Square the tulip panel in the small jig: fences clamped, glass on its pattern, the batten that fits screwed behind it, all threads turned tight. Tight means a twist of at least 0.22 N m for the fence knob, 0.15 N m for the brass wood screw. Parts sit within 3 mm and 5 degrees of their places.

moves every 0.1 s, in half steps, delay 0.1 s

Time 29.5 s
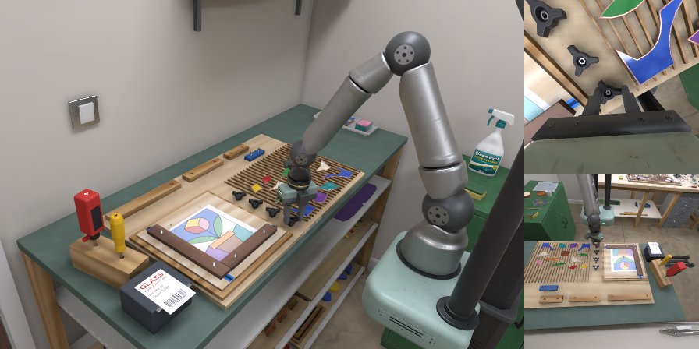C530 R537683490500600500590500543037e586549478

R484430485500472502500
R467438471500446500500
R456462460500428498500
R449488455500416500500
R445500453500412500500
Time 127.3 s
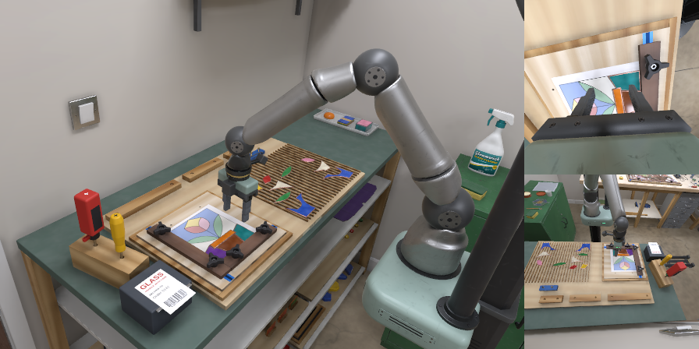C530 R495670477500600500575500433062e565557462

R555504603500522500500
R555504603500520500500
R555502603500520500500e524498544
R555502603500520500500e522502544
R555504603500520500500e520504542
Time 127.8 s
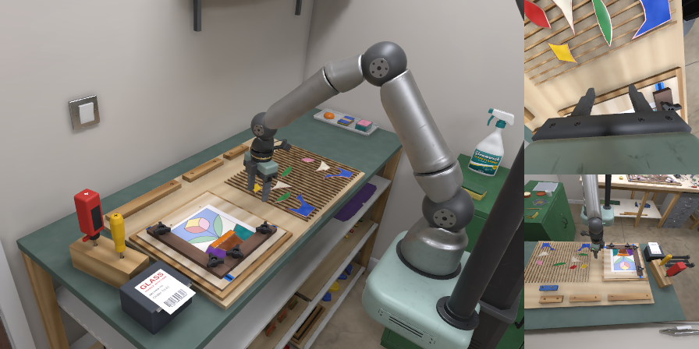C530 R511671506500600500560500420062e573555473

R555504603500520498500e518508542
R555504603502522498500
R552504601502522500500
R550506596500518500500
R537522571500514500500
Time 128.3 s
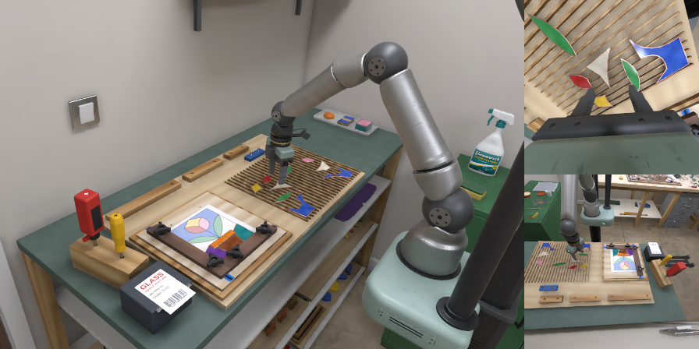C530 R526672535500600500542500409062e577557485

R522534540500508500500
R508526517
hold
hold
hold
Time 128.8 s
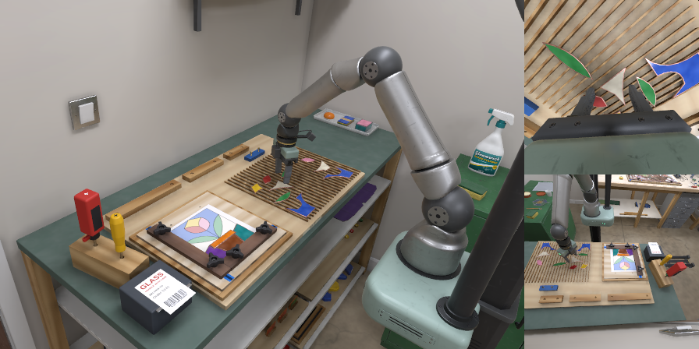C530 R530677543500600500538500407062e577561491

hold
hold
R500514498
R498528500
R498532500
R498528500
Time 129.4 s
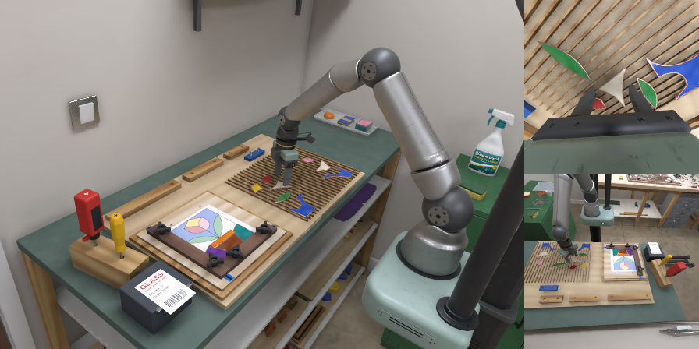C530 R530680543500600500538500407062e576562492

R500516500
R500506500
R500502500
hold
R498500500500500500460
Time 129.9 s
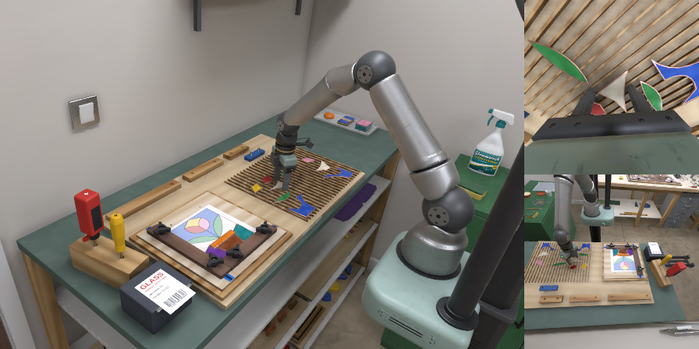C530 R530684543500600500538500407062e575564494

R500500500500500500460
R500500500500500500460
R500500500500500500490
R500500500500500500490
R500500500500500500490
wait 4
R498466498500496500500
R493434489500488500500
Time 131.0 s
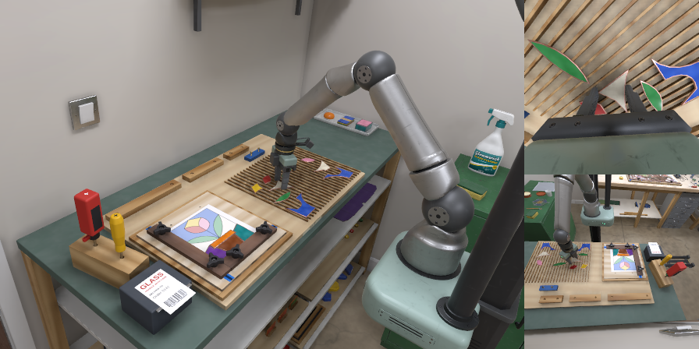C530 R529684543500600500538500407050e575564493

R472438457500458500500
R450462425500424500500e512476475
R439480410500406500500e502486480
R436492406500402500500e492496483
R434498404500402500500
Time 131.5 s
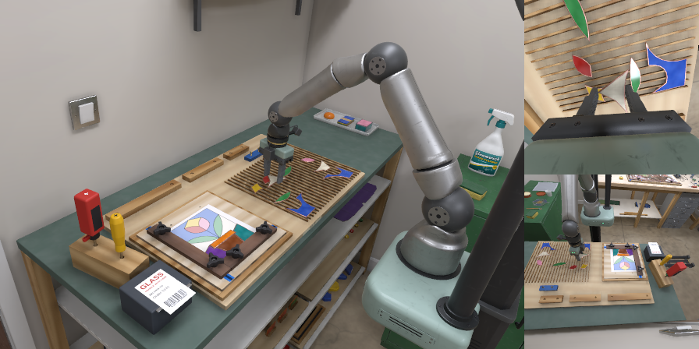C530 R520671529500600500579500438050e578557486

R436498406500402500500
R436496406498402500500
R434498406498402498500
R436498406500402500500
R436498404500402500500
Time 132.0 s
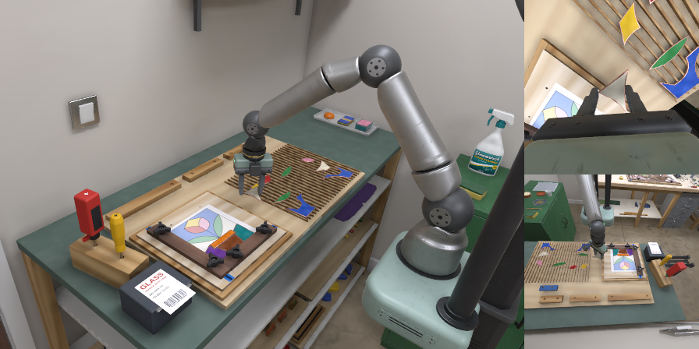C530 R502670502500600500596500529050e572559483

R436498404500402500500e466526499
R434498406500402500500
R437496408498402500500
R436498404498402500500
R437500408500404500500
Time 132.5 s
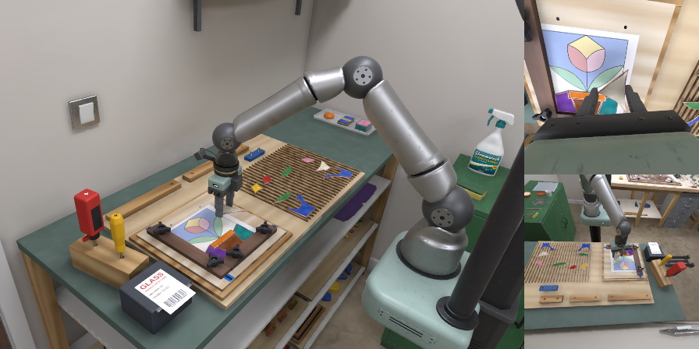C530 R484669476500600500531500595050e562567481

R441506413500410500500
R460530442500438500500
R481550474500470502500
R493536493500490502500
R500512498
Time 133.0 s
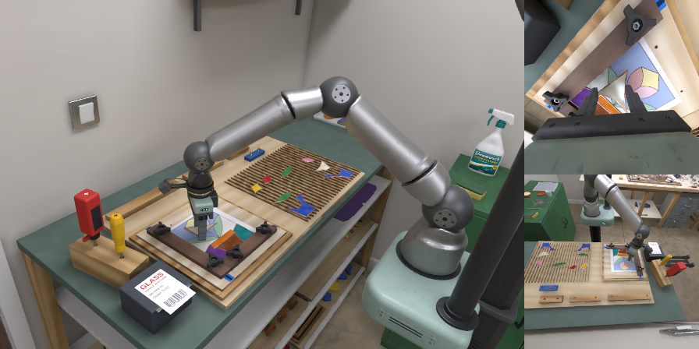C530 R471675457500600500465500594050e550578477

hold
hold
hold
hold
R500510500
R498518500
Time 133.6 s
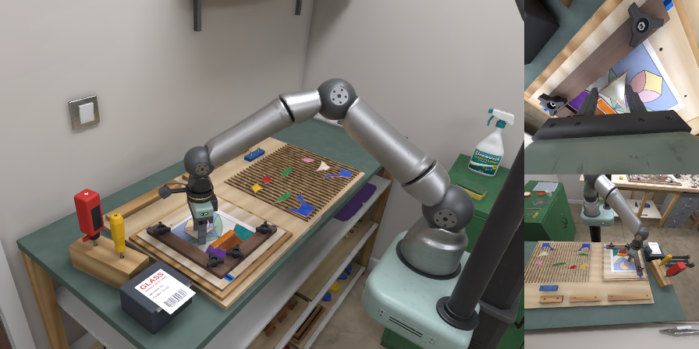C530 R471677457500600500464500593050e550579477

R498520498
R500516498500500500510
R500508500500500500507
hold
hold
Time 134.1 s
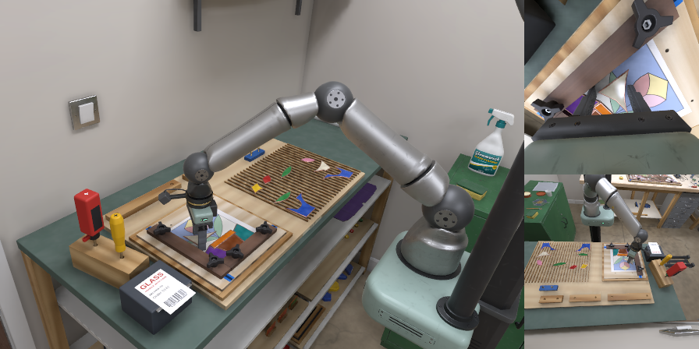C530 R471681456500600500464500593057e548581476

hold
R500492500
R500484500
R498488504
R499500508
R499504508
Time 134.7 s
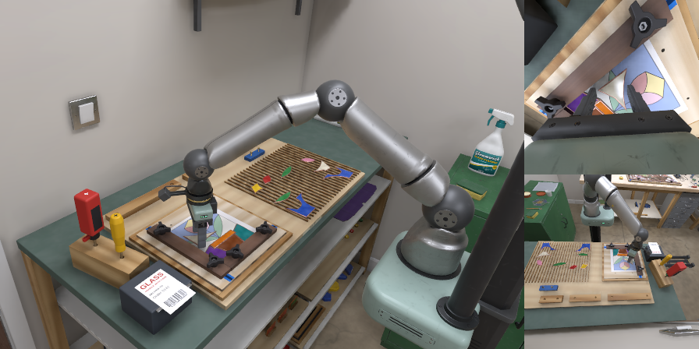C530 R471679457500600500464500593057e549580476

hold
hold
R500500500500500500460
R500500500500500500460
R502500500500500500460
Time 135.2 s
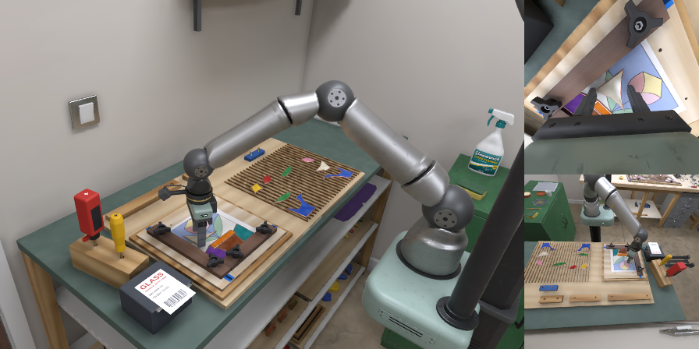C530 R470679458500600500465500593046e549580477

R500500500500500500484
R500500500
R500508500
R500512498e497510508
R502510496e497508506
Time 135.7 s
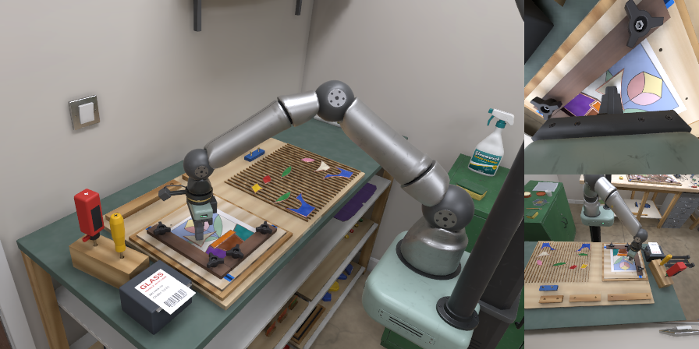C530 R471680458500600500465500594000e549580477

R503506494
R508508483
R511508473
R511508471
R509508473
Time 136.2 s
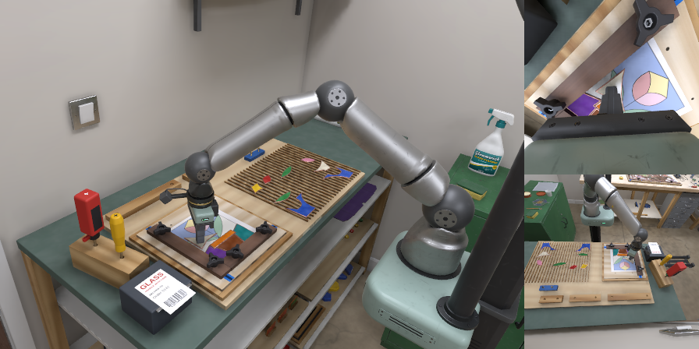C530 R472680455500600501465499594000e549580477

R510508477
R508508481
R505508487
hold
hold
